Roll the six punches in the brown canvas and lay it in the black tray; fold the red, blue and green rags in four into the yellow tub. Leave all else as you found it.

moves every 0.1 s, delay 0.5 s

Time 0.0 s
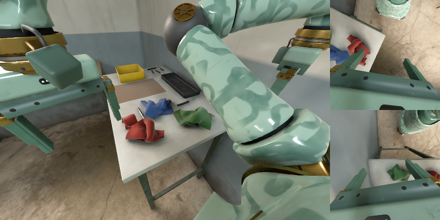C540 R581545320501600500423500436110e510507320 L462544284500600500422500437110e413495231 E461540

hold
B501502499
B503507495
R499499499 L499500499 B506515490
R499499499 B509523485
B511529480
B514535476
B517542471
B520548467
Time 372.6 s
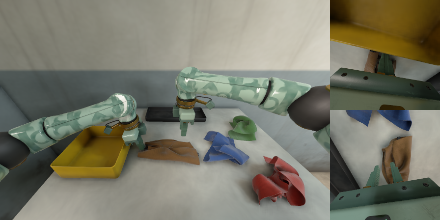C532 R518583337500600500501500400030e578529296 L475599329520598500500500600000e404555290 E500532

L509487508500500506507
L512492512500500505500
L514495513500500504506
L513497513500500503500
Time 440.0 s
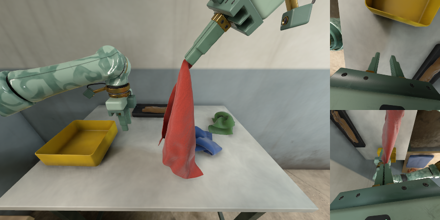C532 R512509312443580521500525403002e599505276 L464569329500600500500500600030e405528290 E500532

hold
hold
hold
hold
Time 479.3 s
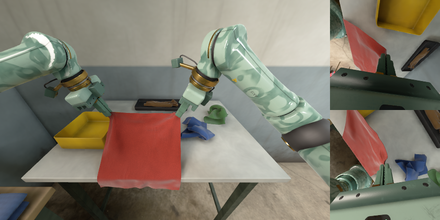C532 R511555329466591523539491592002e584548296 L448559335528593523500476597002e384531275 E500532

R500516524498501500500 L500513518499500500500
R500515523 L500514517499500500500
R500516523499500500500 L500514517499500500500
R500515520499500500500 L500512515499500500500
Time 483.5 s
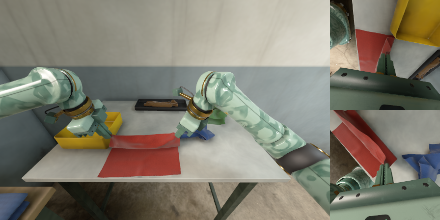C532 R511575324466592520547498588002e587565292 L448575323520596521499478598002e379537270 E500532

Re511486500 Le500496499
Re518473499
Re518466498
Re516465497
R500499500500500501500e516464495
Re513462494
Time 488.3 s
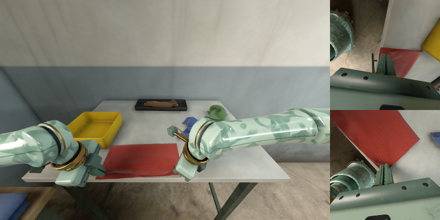C532 R511598306476594523548491587002e596537290 L446597301514596524500476597002e371545260 E500532

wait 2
R500497495 L500498496
R500492491501500500504 L500495493500500500503
R500481493e501481497 L500487493
R501474498499502500500e500478496 L500481496
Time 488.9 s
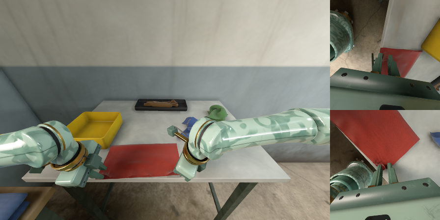C532 R511598306476594523548491587016e597537290 L446597301514596524500476597016e371545260 E500532

R504477501498507501500 L500478500500498500500
R507484503497512501500 L500480503499495500503
R509491503496515502500 L500488504498492500500
R509494503495516502504 L499495504497490500500
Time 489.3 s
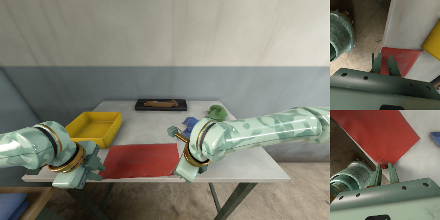C532 R511595303476594524548490587020e597536290 L446596300514596524500476597019e371544260 E500532

R509495502495517502500 L499499504497489499500
R509495502495517502500 L499499505497488499500
R508496502496516502500 L500499504497488500500
R509495502496516502500 L500499505497488500503
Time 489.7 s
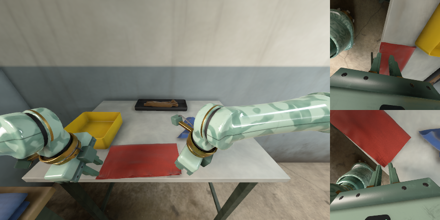C532 R513587304477594524559494581020e598528288 L446588300513596524495476597022e371540260 E500532

R509495502495517501500 L499499505497489499500
R509495502495517501503 L499499504497489499500
R509495502496517502500 L499499504497489500500
R509495502496517502500 L500499504497488500500
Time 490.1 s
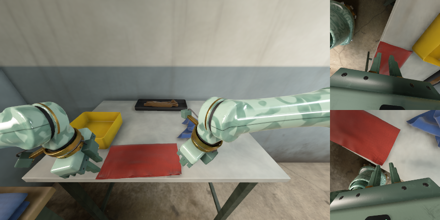C532 R517585306480595522577502564024e600525286 L445587302510597522479481596022e373539262 E500532

R509495502495516502500 L500499504498488499500
R509496502495516502500 L499499505498488499503
R509495502496517502500 L499498505497489500500
R509495503496517502503e502491494 L499498504497489500500
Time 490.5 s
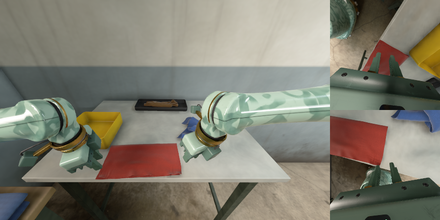C532 R521583307483596520590507542027e601522284 L445587304507598518463486592025e375537265 E500532

R509495502495517502500 L499499504497488499500
R508495502495517502500 L500499504497488499500
R509495502496517501500 L500499504497488499500
R509496502496516501500 L500500504498489500503
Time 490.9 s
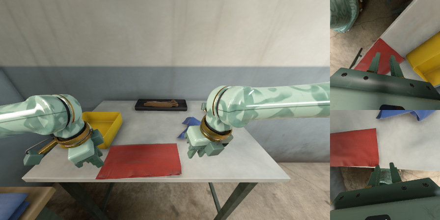C532 R525581308484597518598512518027e603520282 L445587306505599515447490584028e376536267 E500532

R508496503497516500500 L499501504498489499500
R508497503497517499500 L499501504498488499500
R509497504497517499500 L499501504498488499500
R509497503497517500500 L500501504498489499500
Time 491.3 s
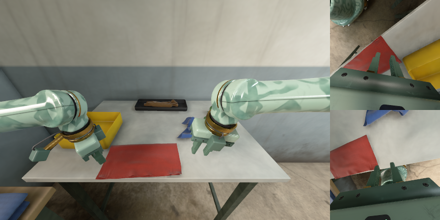C532 R528579309486598515598516491030e605517279 L445586308504599511433494574028e378534269 E500532

R509497503498517500500 L500501504498488499500
R509497503497517499500 L499502504498488499503
R509497503497517499500e497490496 L499502504498488499500
R508497503497518499500 L500502504498488499500
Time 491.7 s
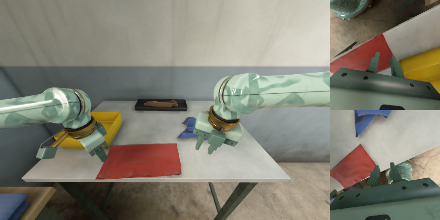C532 R532578310489599513593514466030e605514277 L444587310503600509421497561031e379533270 E500532

R508497503497517499500 L500501504499489499500
R508497503497517500500 L500500504499489499500
R509497503498517500500 L500501504498488499500
R509497503498517499500 L499501504498488499500
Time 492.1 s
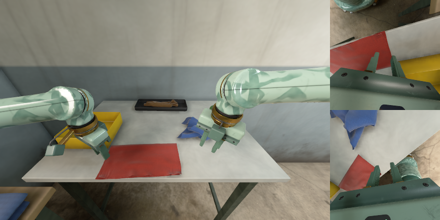C532 R536577312493599511581512443030e605512276 L444588313504600506411501546034e380532271 E500532

R509497503497517499500 L499501504498489499500
R508497503497517499500 L499501504498489498500
R508497503497517500500 L500502504498488498500
R508497503497517500500e501501500 L500503504498488499500
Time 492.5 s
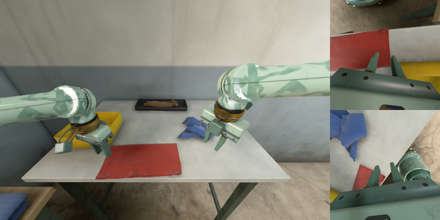C532 R540576313496600508563509423030e604508274 L444588314504600504405503530034e381532272 E500532

R508497503497515499500e501502501 L500505503499491500500
R507498502498513499500 L500508502499494500500
R504498501499510500500 L500509500
R503498500499506500500e501501500 L500509500
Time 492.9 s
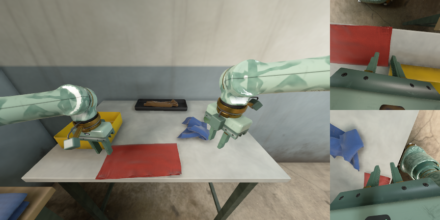C532 R543575315499600505542505409030e604506273 L444589316506600501401506512034e382532273 E500532

R502499500
R500500500500501500500 L500501499
hold
hold
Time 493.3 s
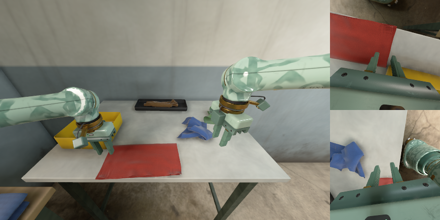C532 R546574316500600501521501402030e604506273 L444592318507600500400507500034e382532274 E500532

L500504497
L500508494500499499500
L499510492
L499509492
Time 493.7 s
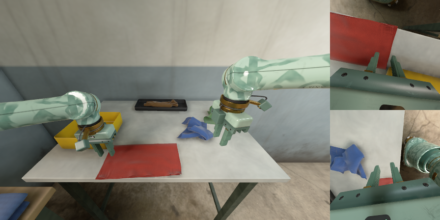C532 R547574317500600500517500402030e604506273 L444594318507600500400507500034e382533274 E500532

L500506496
hold
hold
L500499499
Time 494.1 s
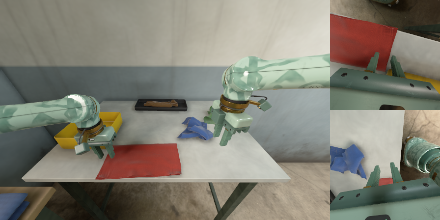C532 R547574317500600500518500402030e604506273 L444597316507600500400507499034e382534273 E500532

hold
L500500499
L500501500
L500502500
L500502499
L500502499
L500502499501500500497
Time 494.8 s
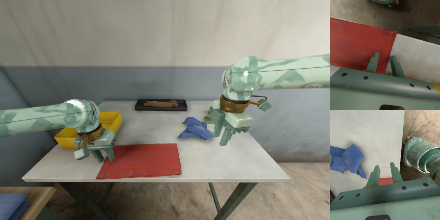C532 R547574317500600500518500402030e604506273 L444599315508600500400508499034e381536273 E500532

L501501500501500500497
L502501500500500500497
L503502500
L503502499500500500495
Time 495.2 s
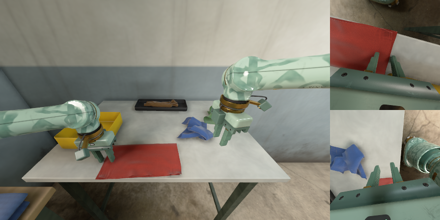C532 R547574317500600500518500402030e604506273 L444600315508600500400508499034e381536273 E500532

L503502499
L503502499500500500495
L504501499
L503501499500500500495
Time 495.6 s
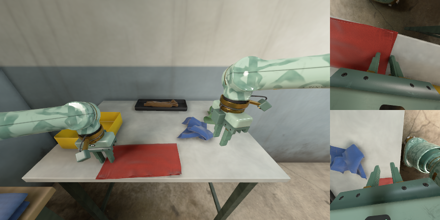C532 R547574317500600500518500402030e604506273 L444600315508600500400508499028e381537273 E500532

L503502500
L503502500500500500495
L503501500
L502501499500500500497
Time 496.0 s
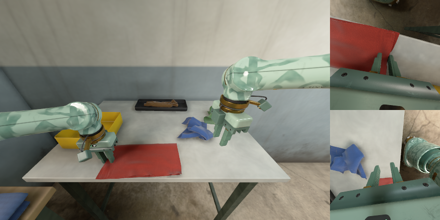C532 R547574317500600500518500402030e604506273 L445601315507600501400507499019e382537274 E500532

L502502499
L502502499
L503501499499500500495
hold
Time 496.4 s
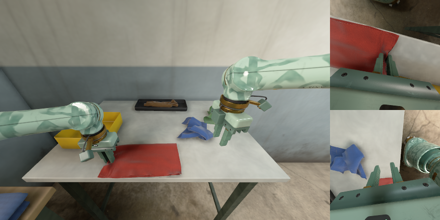C532 R547574317500600500518500402030e604506273 L446600315507600501400507499011e382537275 E500532

L502502500
hold
hold
L500501499
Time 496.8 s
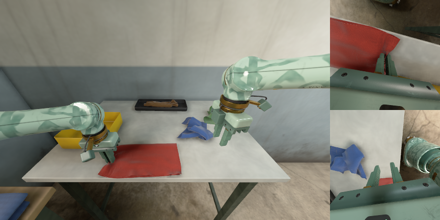C532 R547574317500600500518500402030e604506273 L447600315507600501400507499007e383536275 E500532

hold
hold
hold
L501498499
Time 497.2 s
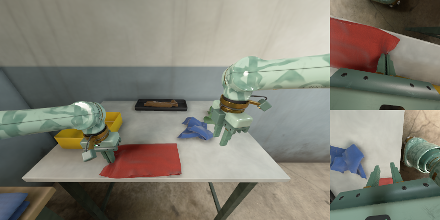C532 R547574317500600500518500402030e604506273 L448600315507600500400507499002e383536276 E500532

L502495499500500501500
L503490500500500503500
L504486500500500504500
L504484500500500503500
L504484500500501503500
L503487500500501503500
L502491499
